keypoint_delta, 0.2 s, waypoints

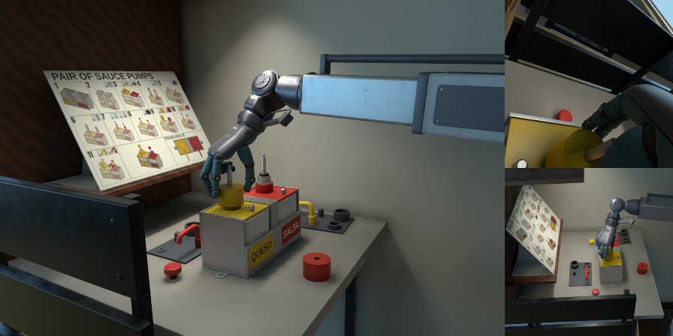R -54 222 800, -1 100 2, -89 0 -45, 62, tips 15 9 122, 24 86 123, 6 86 123, -8 31 78, -18 32 70. Base. Camera 388, -1 22 98, 100 3 0

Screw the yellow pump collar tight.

R499500501503500506502500488t500500500i500500500m500500500r500500499l500501500 B500500500
